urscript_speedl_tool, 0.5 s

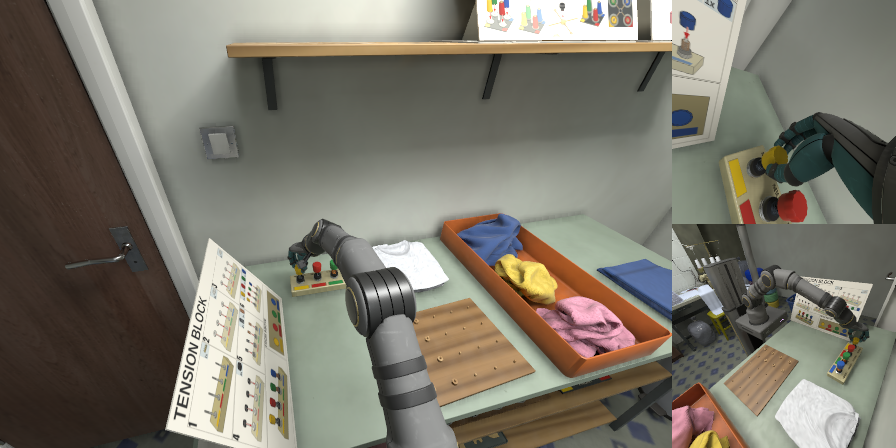R -113 591 643, -4 100 5, -69 -6 72, 21, tips 12 23 104, 20 56 105, 6 56 105. Base. Camera 1482, 0 56 83, 100 0 0

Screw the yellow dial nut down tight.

speedl(in_tool([-0.001, 0.001, 0.000, 0.00, -0.09, 1.42]), a=5)
rq_move(237)
set_thumb([0.000, 0.000, 0.000])
set_index([0.000, 0.000, 0.000])
set_middle([0.000, 0.000, 0.000])
set_base([0.000, 0.000, 0.000])
